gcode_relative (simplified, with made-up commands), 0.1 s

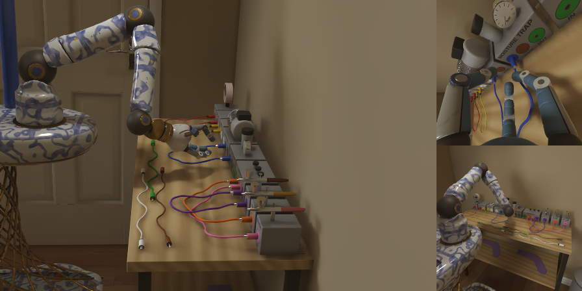R 591 -64 76, 83 35 -43, -41 -15 -90, 24, tips 0 -32 146, 12 7 147, -12 7 147. Base. Camera 421 -1585 660, 13 93 -35, 99 -11 6

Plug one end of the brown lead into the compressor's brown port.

G91 G1 X-6.5 Y-4.5 Z0.1 A-0.4 B0.6 C4.2 S24.1
